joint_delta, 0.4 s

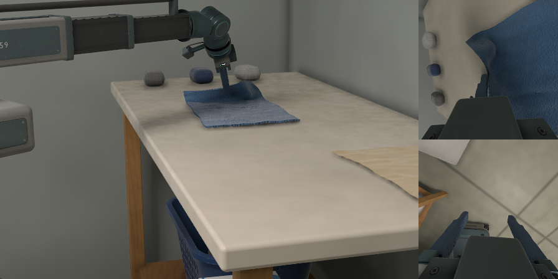R joints 0 148 194 0 -90 0, 793 -169 886, 0 0 -100, 0 -100 0, 80. L joints 89 141 157 -25 -57 -29, -20 998 942, -35 55 -76, 67 -42 -61, 3. Torso joints 635. Camera 1286 -375 1264, -69 69 -24, 71 70 -2

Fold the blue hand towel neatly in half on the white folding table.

L420476476420476593501
